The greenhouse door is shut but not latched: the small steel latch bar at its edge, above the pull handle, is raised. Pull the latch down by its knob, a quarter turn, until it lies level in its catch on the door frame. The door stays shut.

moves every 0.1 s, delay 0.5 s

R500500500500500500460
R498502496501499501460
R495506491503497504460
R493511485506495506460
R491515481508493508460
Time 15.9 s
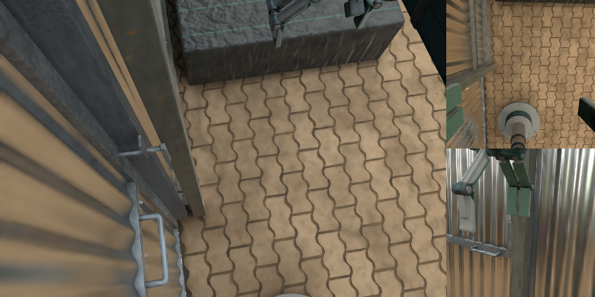C572 R548674370500600500599500516164e573577212

R488517476509492510460
R487518474509491512460
R487518473509490512460
R487518474510490512460
R486519474510490512473
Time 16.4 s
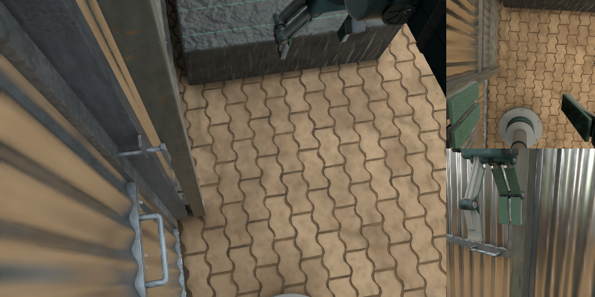C572 R545678364492599508597506524106e575574202

R486519474509491512500
R486518475509491512500
R486517475509490511500
R486517476509490511500
R485516477509490512500
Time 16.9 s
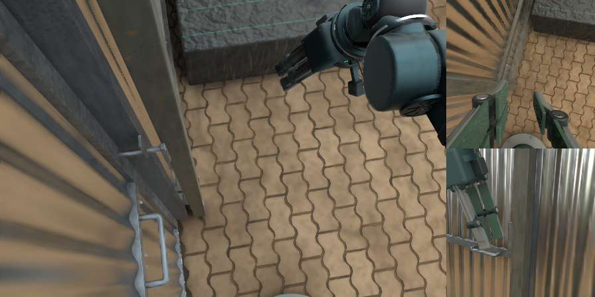C572 R537689350468592523588520544026e578570181

R485515478509490512500
R485515479509489511500
R485515480509489511500
R485514481508490511500
R484513481508490511500
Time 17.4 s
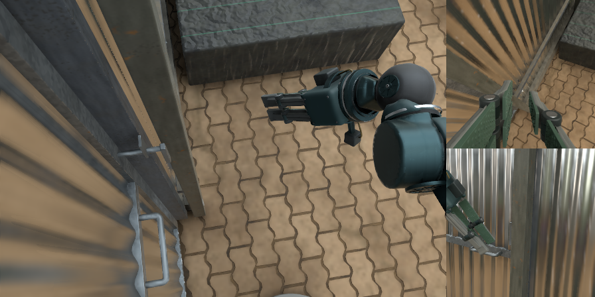C572 R529699336444577531573527563027e580570170

R484513483509489511500
R483513485509489511500
R483511486508489511500
R483510487508488511500
R482509489509488511500
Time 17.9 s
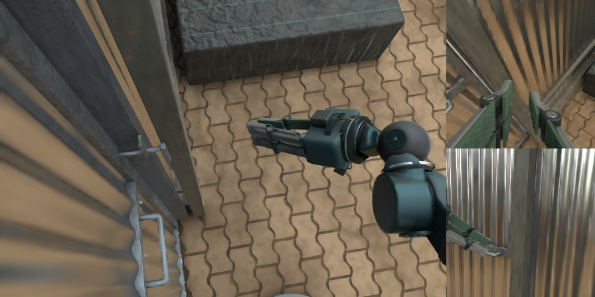C572 R520707324424556532554527580027e580570176

R481508490509489511500
R481507491509488511500
R481506493509488511500
R481505495509488511500
R482504496509489510500
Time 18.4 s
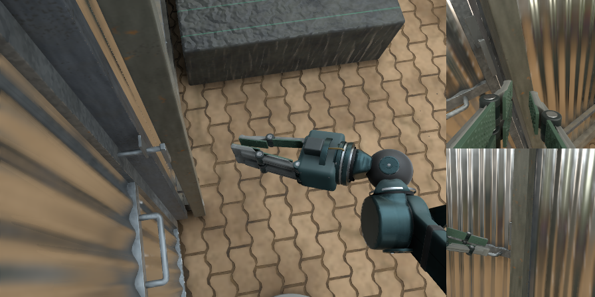C572 R511712316409532525533519593027e580573198

R484503499507490509500
R487501499505492507500
R492501501504494504500
R496501501502497502500
R498501501
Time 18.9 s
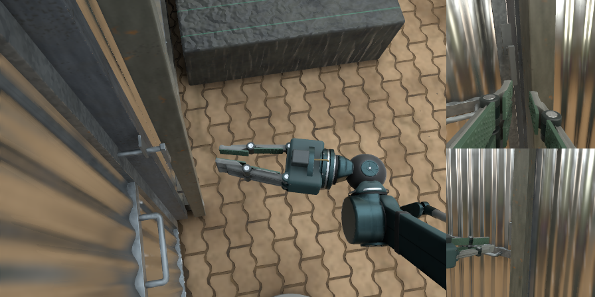C572 R501715312401508512512506599027e578582226

hold
R500500500500499500500
hold
hold
R493498500
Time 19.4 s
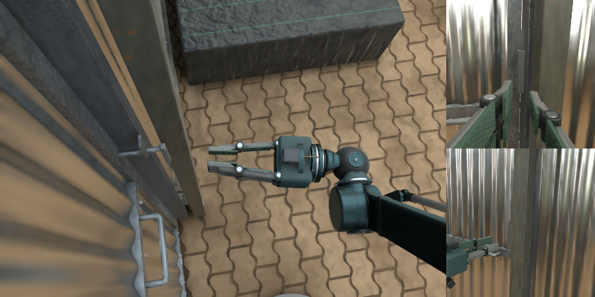C572 R497715312400500504504500600027e576587236

R481496500
R471496500
R468497501
R469499500
R471500500
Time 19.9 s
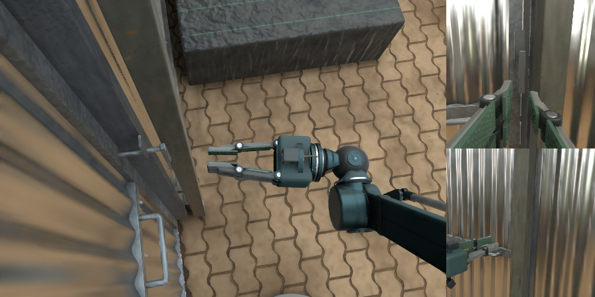C572 R496715312400500503503500600027e576587236

R476500501
R480500501
R485500501
R489500501500501500481
R495500500499501500500
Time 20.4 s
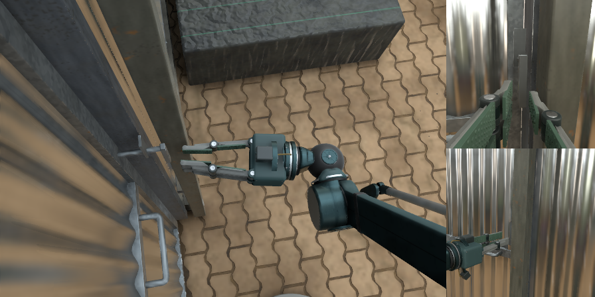C572 R479714312400500503503500600027e568587235

R498500500498500500500
R500500501498500500500
hold
hold
hold
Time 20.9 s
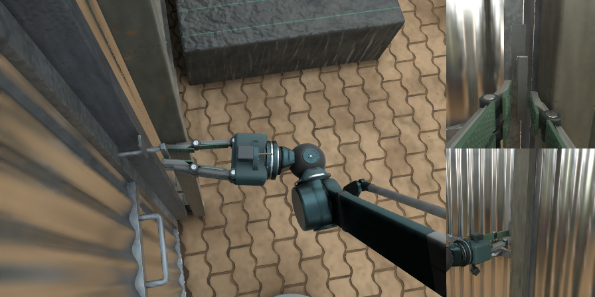C572 R471714312400500504504501600026e564587235

hold
R502499496492501498500
R503498492484501497500
R503497491481501497500
R503497491481500497500
R503496491481500497500
R503495491481500497500
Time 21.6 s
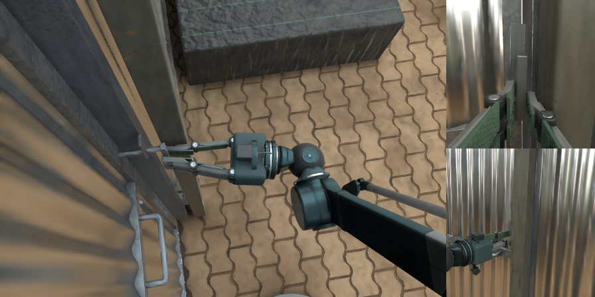C572 R471714312400501503503507600017e565587234

R503495491481500497500
R503494492481500497500
R502494492481500497500
R502493493482500497500
R502493493482500498500
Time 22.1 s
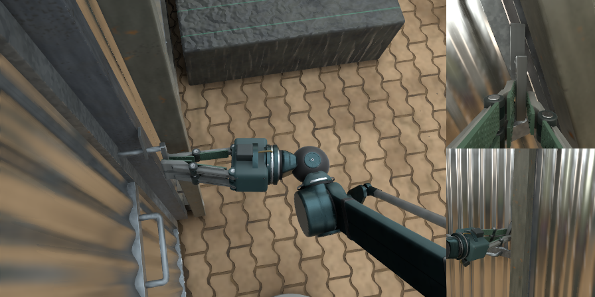C572 R472712307400509502505543590017e567582224

R502492494481500498500
R502492494481500497500
R502491495481500497500
R502491496482500498500
R502491496482500498500
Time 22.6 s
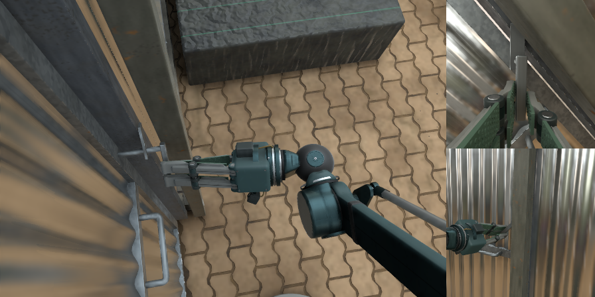C572 R473709303401514497509572569017e569578216

R502490497481500498500
R502490497481500497500
R501490498482501498500
R501490499482501498500
R501491499484500498500
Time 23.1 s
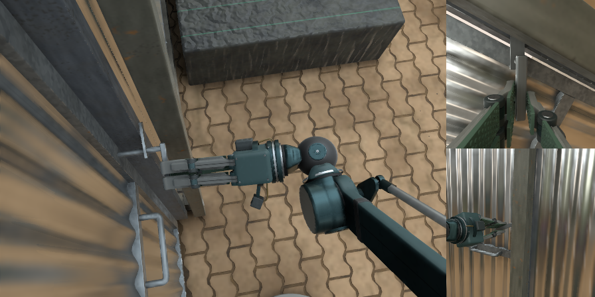C572 R473704300402518491513591539017e570576209

R501493500487500499500
R501495500493500499500
hold
hold
R501497500495501500517
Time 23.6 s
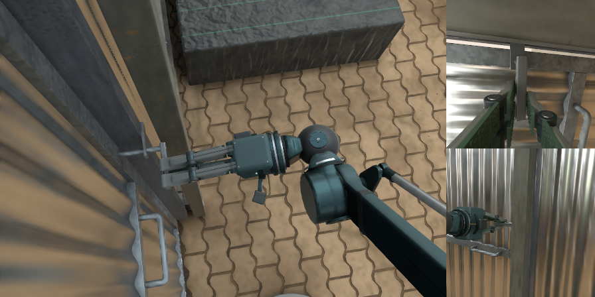C572 R473699300403520485519598505017e571575206

hold
hold
R501497500496501499500
hold
hold
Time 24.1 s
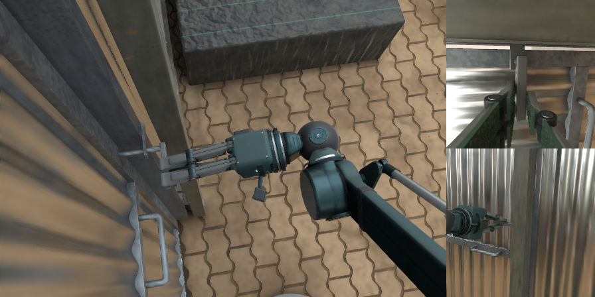C572 R473699300403519484519598503017e571575207

R502500500498501500540
R511498501499500500540
R521496503499500500540
R533494506499500500523
R542492507
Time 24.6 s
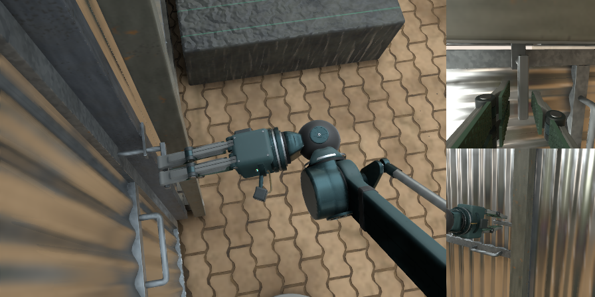C572 R474698300403519484520598500034e571575206

R548491509
R549490508
R542492507
R531494505
R516497503
